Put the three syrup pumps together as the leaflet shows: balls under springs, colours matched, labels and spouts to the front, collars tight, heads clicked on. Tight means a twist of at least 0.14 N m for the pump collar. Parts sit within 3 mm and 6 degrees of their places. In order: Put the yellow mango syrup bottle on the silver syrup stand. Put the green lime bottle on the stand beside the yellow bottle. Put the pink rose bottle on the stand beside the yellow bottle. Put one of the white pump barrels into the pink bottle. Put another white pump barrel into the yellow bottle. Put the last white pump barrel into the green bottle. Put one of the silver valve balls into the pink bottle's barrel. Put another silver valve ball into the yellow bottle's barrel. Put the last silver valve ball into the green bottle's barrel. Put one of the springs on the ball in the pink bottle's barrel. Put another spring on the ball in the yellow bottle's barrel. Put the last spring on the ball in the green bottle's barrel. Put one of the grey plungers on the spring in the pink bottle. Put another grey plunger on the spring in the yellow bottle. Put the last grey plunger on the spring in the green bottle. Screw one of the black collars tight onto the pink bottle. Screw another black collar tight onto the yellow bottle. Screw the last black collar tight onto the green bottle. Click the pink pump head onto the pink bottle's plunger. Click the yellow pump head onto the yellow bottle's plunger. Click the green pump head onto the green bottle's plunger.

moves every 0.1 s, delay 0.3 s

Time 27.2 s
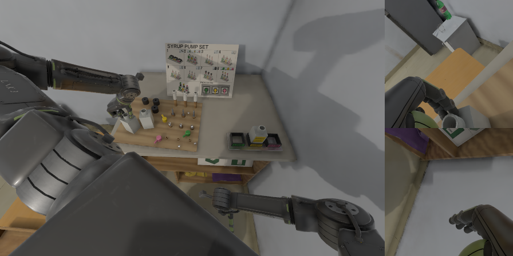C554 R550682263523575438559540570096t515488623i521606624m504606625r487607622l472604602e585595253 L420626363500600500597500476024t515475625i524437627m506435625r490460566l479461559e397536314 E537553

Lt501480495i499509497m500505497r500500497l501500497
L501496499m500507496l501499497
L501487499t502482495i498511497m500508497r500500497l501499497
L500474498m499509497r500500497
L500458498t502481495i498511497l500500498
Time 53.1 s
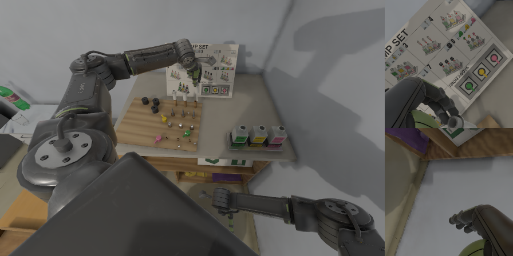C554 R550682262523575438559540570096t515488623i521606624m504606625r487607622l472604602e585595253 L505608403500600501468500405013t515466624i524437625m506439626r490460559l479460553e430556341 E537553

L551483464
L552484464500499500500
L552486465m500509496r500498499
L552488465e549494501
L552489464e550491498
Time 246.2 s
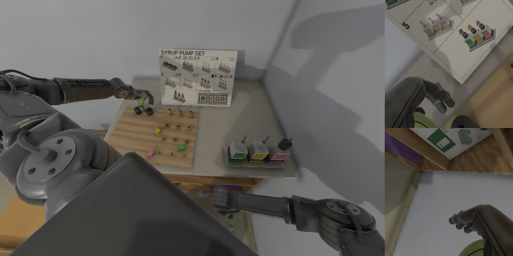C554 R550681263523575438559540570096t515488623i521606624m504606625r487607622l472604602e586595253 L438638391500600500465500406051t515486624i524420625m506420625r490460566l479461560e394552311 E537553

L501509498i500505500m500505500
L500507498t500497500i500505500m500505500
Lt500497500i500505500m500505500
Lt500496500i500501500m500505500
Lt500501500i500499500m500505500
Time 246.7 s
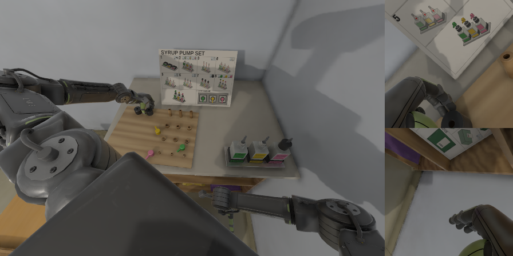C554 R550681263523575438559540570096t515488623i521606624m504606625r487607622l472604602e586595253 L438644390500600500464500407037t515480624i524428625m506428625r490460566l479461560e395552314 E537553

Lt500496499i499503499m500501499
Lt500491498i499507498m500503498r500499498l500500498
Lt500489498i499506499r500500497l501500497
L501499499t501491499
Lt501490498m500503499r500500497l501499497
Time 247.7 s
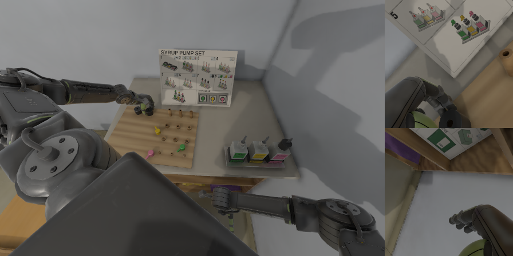C554 R550681263523575438559540570096t515488623i521606624m504606625r487607622l472604602e586595253 L438645390500600500465500406032t515478624i523430625m506432625r490460562l479460556e396552314 E537553

L541463477500493500500t502487498i499507498m500505498l500499498
L546467475499493501500m499506498r500499498
L549470474499493501500r500499498
L550472473499493500500l500499499
L551474472500493500500t502486497r500499499
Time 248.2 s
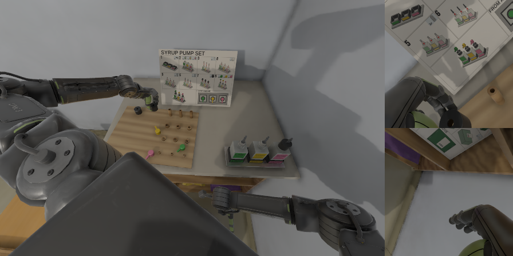C554 R550681263523575438559540570096t515488623i521606624m504606625r487607622l472604602e586595253 L451628383500600501475501403032t515478624i524431625m507432625r490460558l478460553e392552309 E537553

L551476472500493500500
L552477472499493500500
L552478471499493500500r499498499
L552479471499493501500
L552480471499493501500e560484535
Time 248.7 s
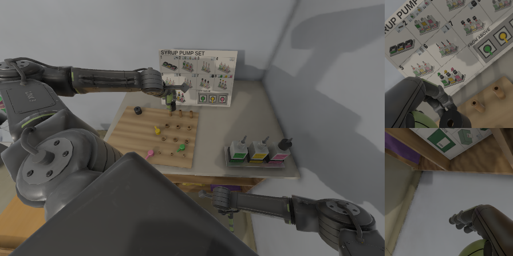C554 R550681263523575438559540570096t515488623i521606624m504606625r487607622l472604602e586595253 L475615370500600501487501401031t515478624i524431625m506433625r490458556l478459551e402550322 E537553

L553481471500493500500e565484530
L553481471500493500500e568485523
L553483471499493501500e571486516
L553483471500493501500e573486508
L554483470500493500500e571476499
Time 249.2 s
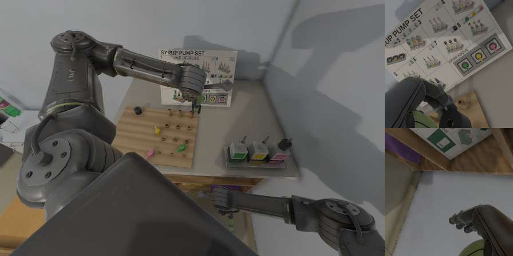C554 R549682263523575438559540570096t515488623i521606624m504606625r487607622l472604602e585595253 L506603354500600501502501400031t516478624i524431625m506433625r490457556l478458551e432543342 E537553

L554485470499493500500e572468488
L554485470500492500500e568466480
L553486470500492500500e565473474
L553488470500492500500t500487497i499508498e561480469
L551491472500492500500e556491468
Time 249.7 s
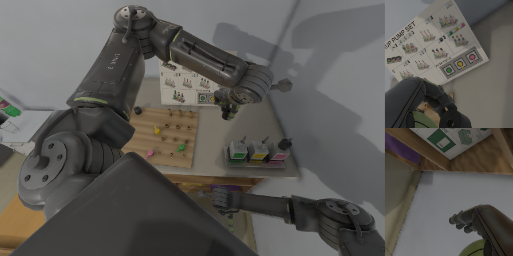C554 R549681263523575438559540570096t515488623i521606624m504606625r487607622l472604602e585595253 L535594338499600500516500401031t516478624i524431625m506433625r490457556l478458551e471530344 E537553

L543496477500492499500e546503473
L532501482500493499500e534508479
L517507490500495499500
L505510496
L500506500500499500500t502486497m501504499
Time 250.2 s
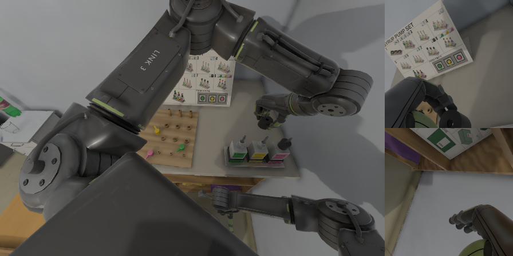C554 R549681263523575438559540570096t515488623i521606624m504606625r487607622l472604602e584595253 L561589325499600500530501405031t515478624i524431625m506433625r490457556l478458551e502522328 E537553

L499501500500500500500
L499499499
hold
hold
L501503500
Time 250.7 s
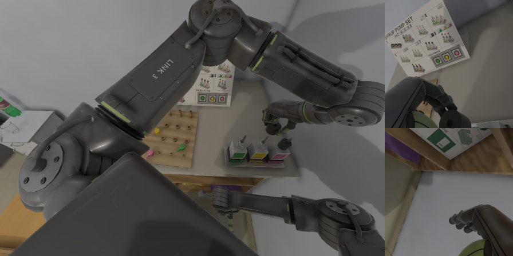C554 R549681263523575438559540570096t515488623i521606624m504606625r487607622l472604602e584595253 L568592322499600500537500407031t515478624i524431625m506433625r490457556l478458551e508525325 E537553

L503507501501500499500
L504509501502500499500
L504509501
L502513500
L500517500
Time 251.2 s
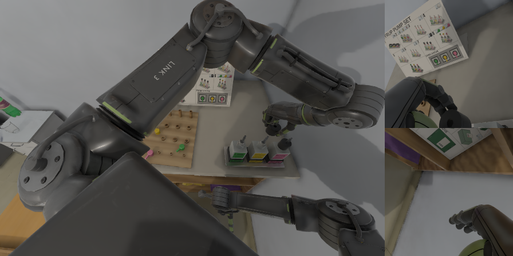C554 R549681263523575438559540570096t515488623i521606624m504606625r487607622l472604602e584595253 L569594322500600501536501407031t515478624i524431625m507432625r490457556l478458551e509526325 E537553

L499518500e503517503
L499517500e502520504
L499515499e503517502
L499512499t503486497m499505498
L499509499
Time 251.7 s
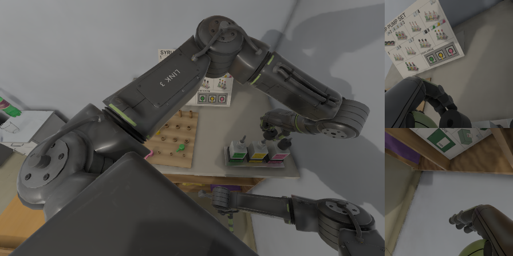C554 R549681263523575438559540570096t515488623i521606624m504606625r487607622l472604602e584595253 L570603322500600502536502407031t515478624i524431625m507432625r490457556l478458551e511532325 E537553

L499507499e501510501
L499505499e501510501
L498504500
L498504500
L499504500
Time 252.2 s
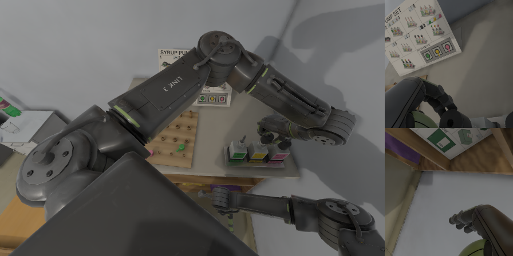C554 R549681263523575438559540570096t515488623i521606624m504606625r487607622l472604602e584595253 L570609322500600502536502407031t516478624i524431625m506433625r490457556l478458551e511539326 E537553

hold
hold
L499499499
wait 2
L499499498
hold
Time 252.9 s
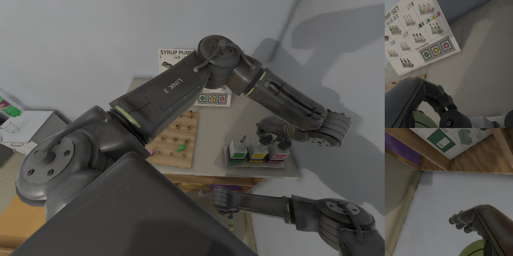C554 R549681263523575438559540570096t515488623i521606624m504606625r487607622l472604602e584595253 L570611323500600502536502407031t516478624i524431625m506433625r490457556l478458551e511541326 E537553

L499500498
L499501499
L499502499
L499503499
L499503498t501486497m500504499
L498503498
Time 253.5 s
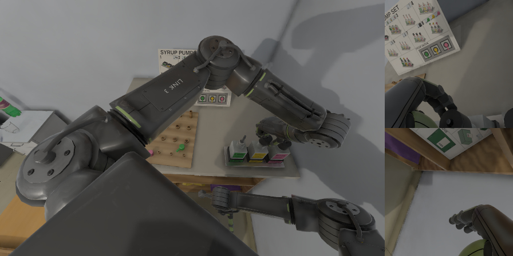C554 R549681263523575438559540570096t515488623i521606624m504606625r487607622l472604602e584595253 L570612322500600502536502407031t516478624i524431625m506433625r490457556l478458551e512541326 E537553

L498504499
L499505500
L499504499
L499504499e501507500
Le501506500
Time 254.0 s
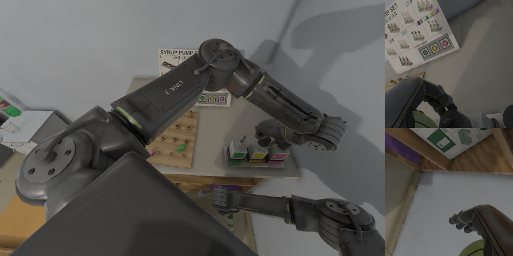C554 R549681263523575438559540570096t515488623i521606624m504606625r487607622l472604602e584595253 L569614322501600502536502407031t516478624i524431625m506433625r490457556l478458551e512542326 E537553

hold
hold
hold
L500499499499506500500
L501498499498516500500
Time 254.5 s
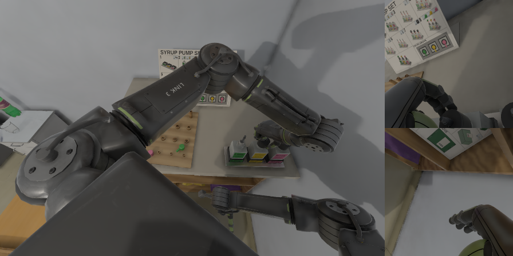C554 R549681263523575438559540570096t515488623i521606624m504606625r487607622l472604602e584595253 L569616322500600502536502407031t515478624i524431625m506433625r490457556l478458551e512545326 E537553

L501498500499532500500
L501498500500546500500
L500499499500553499500e466484522
L499499499499555499500
L499498499499555499500e459492521
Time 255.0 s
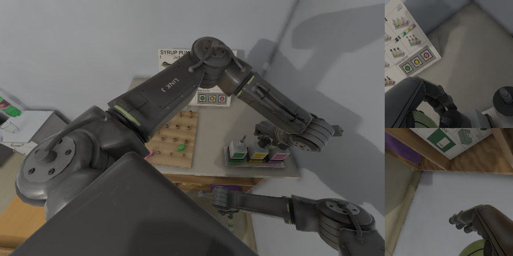C554 R549681263523575438559540570096t515488623i521606624m504606625r487607622l472604602e584595253 L570616322500600500502500400031t516478624i524431625m506433625r490457556l478458551e508543330 E537553

L500498498500554499500
L500498498500550498500e467492512
L499499498499547499500
L500498498499539499500e488485501
L501498499499529499500t500486497
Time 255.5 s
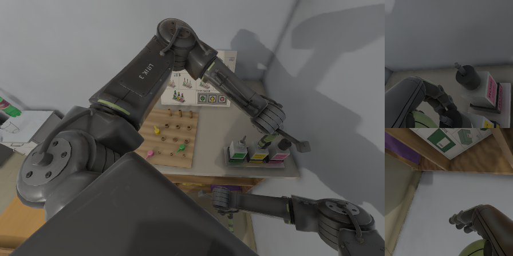C554 R549681263523575438559540570096t515488623i521606624m504606625r487607622l472604602e585595253 L570617322499600501421500438031t516478624i524431625m506433625r490457556l478458551e488537340 E537553

L501498500499523499500
L501498500500522499500
L500498500500522499500
L500498499500524500500e489535510
L499499499501527500500e486550511
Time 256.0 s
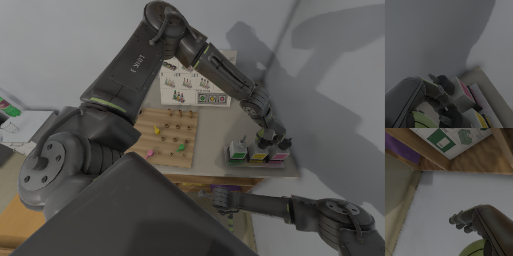C554 R549681263523575438559540570096t515488623i521606624m504606625r487607622l472604602e585595253 L570617322500600500400500501031t516478624i524431625m506433625r490457556l478458551e482530341 E537553

Re500500500 L499499500500529499500e493552506
L499499499500531499500e502547500
L499499499501539499500e515542494
L500499499501547499500
L500499499500552500500
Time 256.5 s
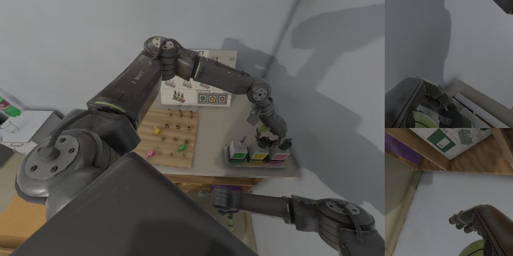C554 R549681263523575438559540570096t515488623i521606624m504606625r487607622l472604602e585595253 L571616322500600500411500546031t515478624i524431625m506433625r490457556l478458551e478548344 E537553

L500499498500554500500
L500500498501554499500
L500500498501551499500e554492466
L500498498501542500500
L499498499502532500500
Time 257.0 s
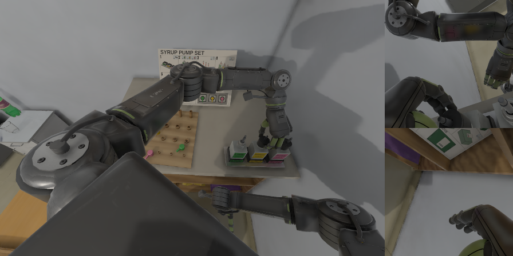C554 R549681263523575438559540570096t515488623i521606624m504606625r487607622l472604602e585595253 L570616322500600499488501599031t515478624i524431625m506433625r489457556l478458551e494561337 E537553

L498499500502519500500
L499498500502508501500
L499498500501502501500
hold
hold
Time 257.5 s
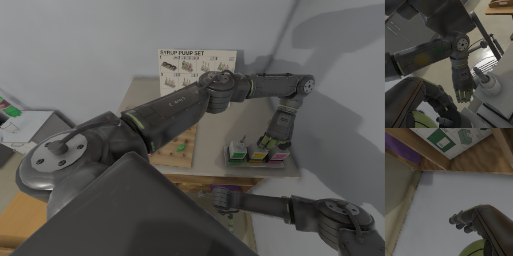C554 R549681263523575438559540570096t515488623i521606624m504606625r487607622l472604602e584595253 L570617321500600499545501589031t515478624i524431625m506432625r490457556l478458551e513559324 E537553

hold
hold
L498499500501499500500t501489498i499507499
L497500500501497500500t500495499i499503499m500502499
L498500500500492500500t500501500i500499500m500499500
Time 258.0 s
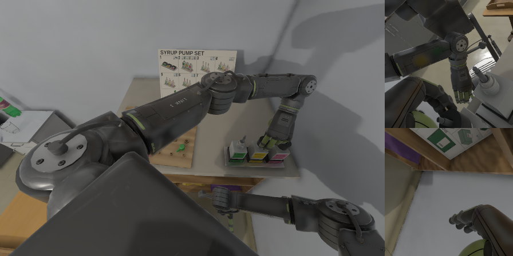C554 R549681263523575438559540570096t515488623i521606624m504606625r487607622l472604602e584595253 L570617321500600500546501589031t515478624i524431625m506432625r490457556l478458551e515559323 E537553

L498499499500484500500t500503500i500497500m500497500
L498499499500469500500t501504500i500495500m500495500
L499499500500456500500i500496500e457505531
L499498500500450500500m500498500
L498498499500448500500e448500528
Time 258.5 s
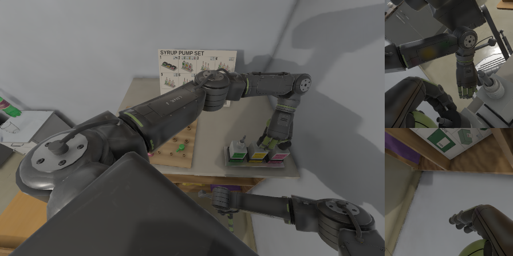C554 R549681263523575438559540570096t515488623i521606624m504606625r487607622l472604602e584595253 L570617322499600501528500596036t515480624i524428625m506430625r490457556l478458551e511560326 E537553

L499498499500447500500
L499498499499449499500m500498500r500501501l500501501
L500498498499455499500e467482512
L500499498500462500500
L500499498500465500500t500499500r500500502l501500501
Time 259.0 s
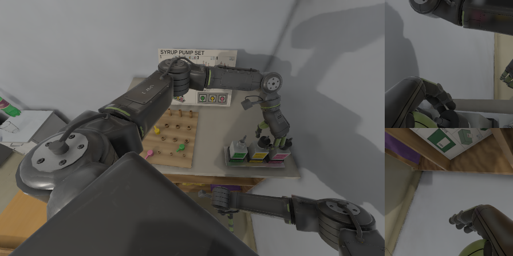C554 R549681263523575438559540570096t515488623i521606624m504606625r487607622l472604602e585595253 L570617322499600501447498584042t516482624i524425625m506427625r489457556l478458551e486560341 E537553

L500499498500467500500l501500503
Re500500499 L500499498500469500500r500502506l501501503e497490501
Re500500498 L500499498499469500500r500501504l501503504e497509501
L499500499500466500500r500500504l501502503e501517499
L500500500500462500500t499500500r500499503l501501503
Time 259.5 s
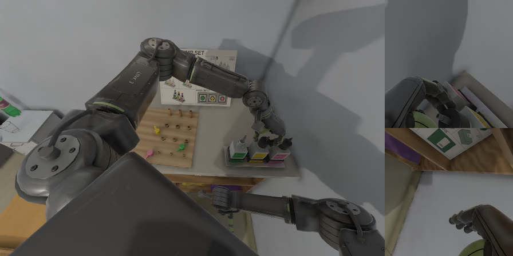C554 R549681263523575438559540570096t515488623i521606624m504606625r487607622l472604602e585595253 L570616322499600501402499522042t516482624i524425625m506425625r490458558l478459554e476549345 E537553

L501499500500459500500r500500502
L500500499501454501500r500500502
L500499499501450501500r500501501l500499501e535507489
L501499499500448501500r500501501
L500499500501448501500r500501501
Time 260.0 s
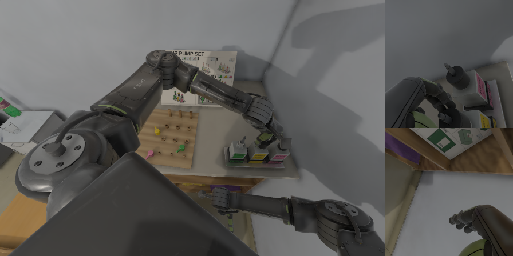C554 R549682263523575438559540570096t515488623i521606624m504606625r487607622l472604602e585596252 L570618322500600500411500454042t515482624i524425625m506425625r490459564l479462558e478556344 E537553

L499499499501448502500l500500501
L499500498500448502500e542502475
L499500498500448502500e541484475
Re499497503 L499499499500448502500e537483474
L500498499500448501500
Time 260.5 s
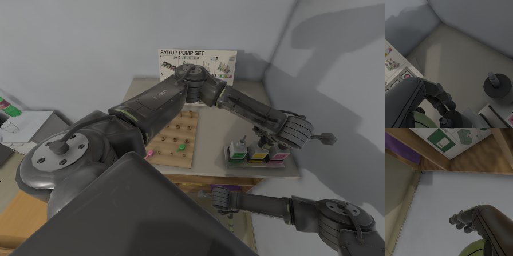C554 R549681263523575438559540570096t515488623i521606624m504606625r487607622l472604602e585596253 L570617322501600500478500402042t515482624i524425625m506425625r490460566l479461559e497561336 E537553

L500498498500448501500e528499474
L498500498500449501500e525491476
L499498499500453501500e521490478
L499498499500467500500
L499498499500482500500e506498492
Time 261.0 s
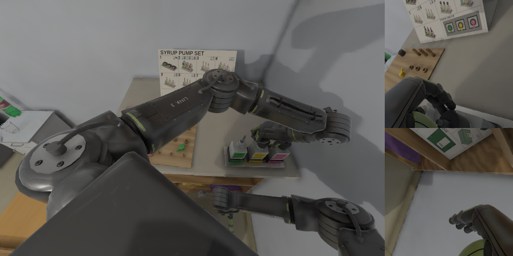C554 R549681263523575438559540570096t515488623i521606624m504606625r487607622l472604602e584595253 L570617322500600500576500435042t515482624i524425625m506425625r490460566l479461560e515557323 E537553

L498500499500490500500e506494494
Re500499500 L499500498499491500500e509481490
Re500499500 L498499499499490500500e511472485
L499498500500490500500e512476483
L499498500500493500500
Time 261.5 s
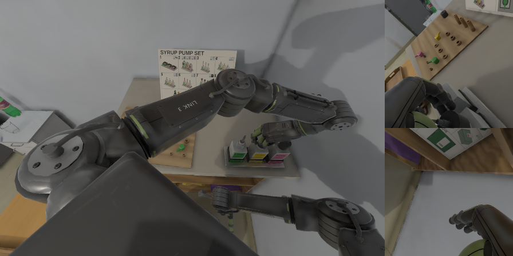C554 R549681263523575438559540570096t515488623i521606624m504606625r487607622l472604602e584595253 L570617322500600501597500474042t515482624i524425625m506425625r490460566l479461560e521553316 E537553

L499498499500497500500
hold
hold
hold
hold
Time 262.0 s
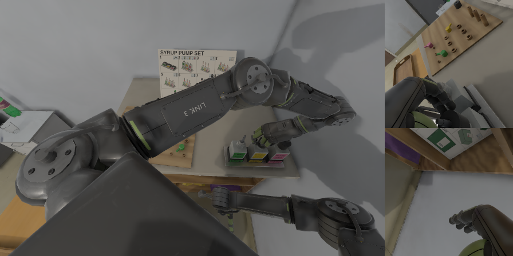C554 R549681263523575438559540570096t515488623i521606624m504606625r487607622l472604602e584595254 L570617322500600501599500488042t515482624i524425625m506425625r490460566l479461560e525544311 E537553

L499499499500502500500t500496500i500504500m500505500
L499499499500504499500
L499499499500508499500t500496500i500504500m500505500
L498499500500514500500t500496500i500504500m500505500e497500505
L498499500500530500500t500501500i500504500m501500500e490503515
L498499500500546500500i500505500m500499500e483502523
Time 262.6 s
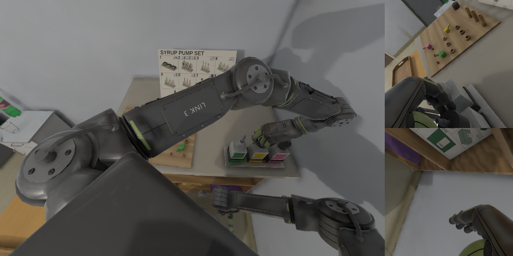C554 R549681263523575438559540570096t515488623i521606624m504606625r487607622l472604602e584595253 L570617322500600500599500486038t515480624i524427625m506427625r490460566l479461560e525544311 E537553

L499499500500553499500t500495499i500501500m500502499e478507528
L499500500500554499500t500488498i499502499m500505498r500500498l500500498e473515531
L500499500500554498500t501483497i499504499m500508498r500500497l501500497
L500498500500554498500t500485497i499506498
L499499499501554499500m500508498r500500497l501499497
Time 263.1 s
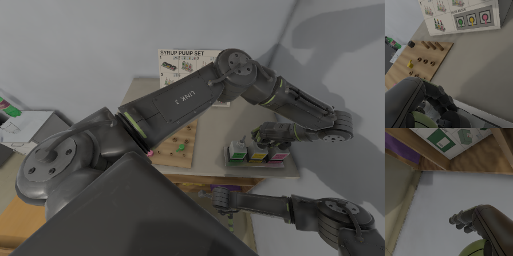C554 R549681263523575438559540570096t515488623i521606624m504606625r487607622l472604602e584595253 L570617322499600500570500429035t515480624i524431626m506430625r490460566l479461560e518545320 E537553

L499499499501554499500t499487497r500500497
L499498499500554499500l501500498
L499498499499554499500r500500497l500500498e459489521
L499499499500554499500
L499499499500553499500r500499497l500500498e463492514
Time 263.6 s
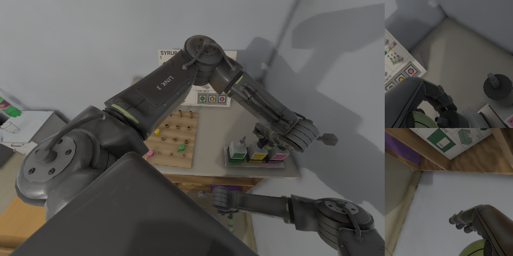C554 R549682263523575438559540570096t515488623i521606624m504606625r487607622l472604602e584595253 L570618322500600501475501403032t516477624i524431625m507430625r490460562l479460556e501543334 E537553

L500498499499546499500
L500498499499538499500r500499498l500499498e485488503
L500498499499534499500
L501498500499530499500
L501498501500525499500r500499499l500499499
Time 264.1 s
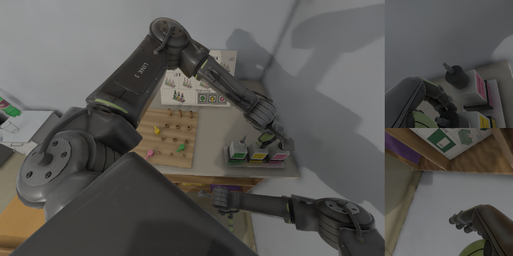C554 R549681263523575438559540570096t515488623i521606624m504606625r487607622l472604602e585595253 L570618321499600501406500467032t516477624i524431625m507430625r490459558l479460553e483537342 E537553

L501498500501523499500e494517505
L500499500500523500500e488536509
L499499500500525500500t499486497r499498499e492544507
Re501500500 L499499500501531499500e496550503
L500499499500537499500e505552497
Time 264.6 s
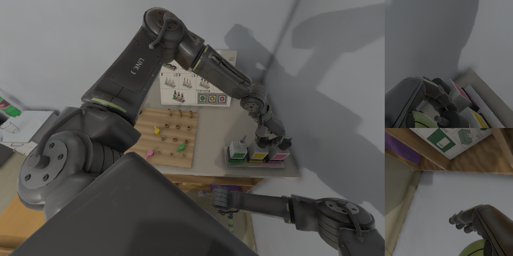C554 R549681263523575438559540570096t515488623i521606624m504606625r487607622l472604602e584595253 L570618322500600501402500520032t516477624i524431625m507430625r490458556l478459551e480535343 E537553

L499499499500542499500e520544491
L500499499501548499500
L500500498501553499500
L500499498501555500500
L500499498501551500500e555492471
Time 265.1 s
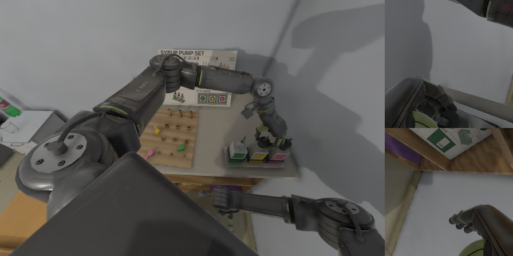C554 R549681263523575438559540570096t515488623i521606624m504606625r487607622l472604602e585595253 L570618322500600500431500573032t516477624i524431625m507430625r490457555l478458551e481560343 E537553

L500499498501542500500
L500498499501529500500
L499498499501515500500
hold
Lt498491498i500503500m499507498
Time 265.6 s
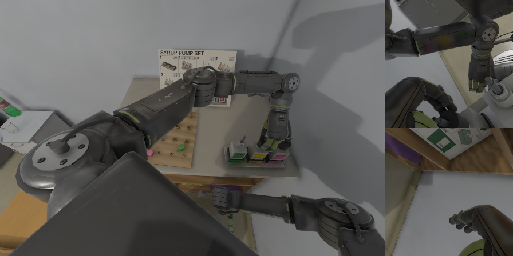C554 R549681263523575438559540570096t515488623i521606624m504606625r487607622l472604602e584595253 L570618321501600499517501599032t515477624i524431625m507430625r490457555l478458551e505561330 E537553

hold
hold
Lt499491498
Lt500494499i500502500m500504499
L500498499501498500500t500499500i500501500m500501500
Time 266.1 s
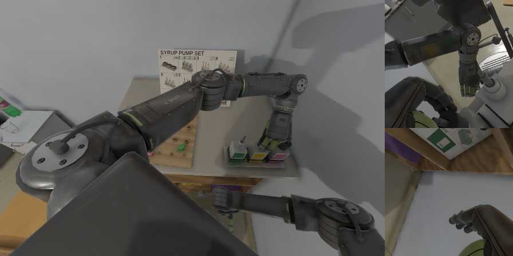C554 R549681263523575438559540570096t515488623i521606624m504606625r487607622l472604602e584595253 L570618321500600500529500596032t515478624i524431625m506430626r490457555l478458551e509561328 E537553

L500498499501495500500t500502500i500498500m500498500
L500498500500490500500t500504500i500496500m500496500
L499499500500480500500t500504500i500495500m500496500e484498514
L499499499500464501500t500502500m500497500
L498498499500451501500i500497500m500498500r500501502l500501501
L498498500500446500500r500502504l500501504
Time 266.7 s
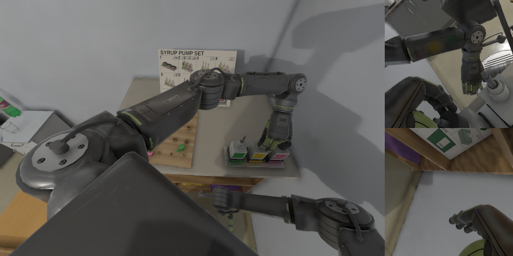C554 R549681263523575438559540570096t515488623i521606624m504606625r487607622l472604602e584595253 L570618322500600500521500598037t515480624i524429626m506428626r490457555l478458551e507561329 E537553

L499498499499448499500r501503505l500501503e452494521
L500498498499453499500r500501506l501501505e463484515
L500498498500457500500r500501503l501500503
L500499498500462500500m501500499r500500502l500500503e484475506
L500499498500467500500r500500502l500500502
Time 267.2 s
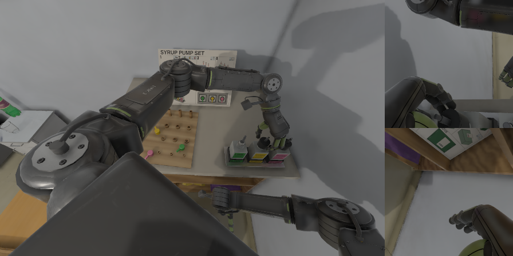C554 R549681263523575438559540570096t515488623i521606624m504606625r487607622l472604602e585595253 L570618322499600501449498586043t515482624i524424626m506425626r490458558l478460553e485559342 E537553

L500499498500469500500r500500502
L499499498499470500500r500500502e497497501
Re501500500 L499499498499468500500r500500502l501500501e496515501
L499500500500465500500
L500499500501462500500
